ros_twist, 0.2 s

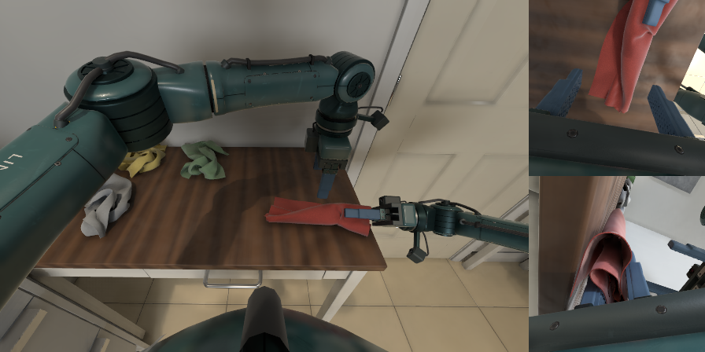R 422 -199 881, 11 99 -5, -55 11 83, 19. L 450 -123 970, 2 0 -100, -100 9 -2, 79. Base. Head 0 42. Camera 113 0 1278, 74 0 -67, 0 -100 0

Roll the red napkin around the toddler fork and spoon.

right_twist: {linear: {x: 0.012, y: -0.006, z: 0.000}, angular: {x: 0.08, y: 0.70, z: -0.08}}
right_gripper: {position: 0.013}
left_twist: {linear: {x: 0.000, y: 0.000, z: 0.000}, angular: {x: 0.00, y: 0.00, z: 0.00}}
left_gripper: {position: 0.079}
cmd_vel: {linear: {x: 0.000, y: 0.000}, angular: {z: 0.00}}
head: {pan: 0.00, tilt: 0.00}
